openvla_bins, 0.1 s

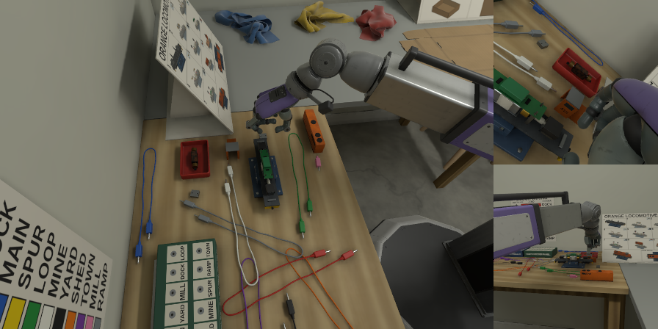R 55 -81 720, 0 56 83, -99 8 -6, 13, tips 17 25 104, 17 70 105, 6 36 84, -8 31 75, -18 32 66. Base. Camera 625, 0 -56 -83

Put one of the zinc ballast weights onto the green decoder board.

129 123 139 128 128 128 36 128 128 128 128 128 128 128 128 128 128 128 128 128 128 129 128 128 128
